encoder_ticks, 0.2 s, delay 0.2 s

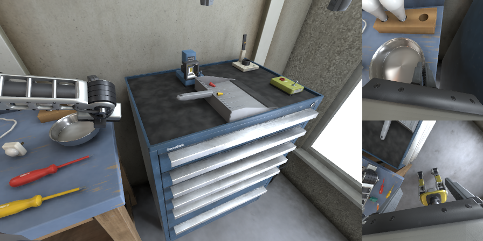R joints 153 0 -113 68 -25 100 -120, 340 32 1291, 0 0 -100, 0 -100 0, 110. L joints 105 75 -121 118 -132 89 -93, 410 457 935, 25 59 -77, 66 -68 -31, 5. Torso joints 414. Camera 119 32 1297, 71 30 -64, 39 -92 0
3793,2050,759,2818,1766,3188,678,110,3238,2905,666,3393,541,3060,986,5,414

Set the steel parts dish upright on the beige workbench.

3793,2049,759,2817,1766,3188,678,110,3235,2903,665,3390,540,3061,986,33,414
